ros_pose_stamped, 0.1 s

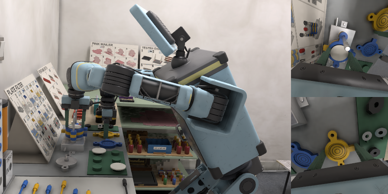R 420 -157 18, 0 0 -100, 0 -100 0, 90. L 555 -22 94, 0 0 -100, -100 0 0, 55. Base. Camera 467 1206 484, -16 -97 -20, -99 14 9
right_pose: {position: {x: 0.4198, y: -0.1566, z: 0.0175}, orientation: {x: -1.000, y: 0.002, z: -0.002, w: 0.000}}
right_gripper: {position: 0.0899}
left_pose: {position: {x: 0.5554, y: -0.0217, z: 0.0935}, orientation: {x: 0.706, y: -0.708, z: 0.000, w: 0.001}}
left_gripper: {position: 0.0549}
base: {forward: 0.0000, left: 0.0000, turn_left: 0.000}

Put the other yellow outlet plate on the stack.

right_pose: {position: {x: 0.4198, y: -0.1566, z: 0.0177}, orientation: {x: -1.000, y: 0.002, z: -0.001, w: 0.000}}
right_gripper: {position: 0.0800}
left_pose: {position: {x: 0.5552, y: -0.0216, z: 0.0933}, orientation: {x: 0.706, y: -0.708, z: 0.000, w: 0.001}}
left_gripper: {position: 0.0649}
base: {forward: 0.0000, left: 0.0001, turn_left: 0.000}
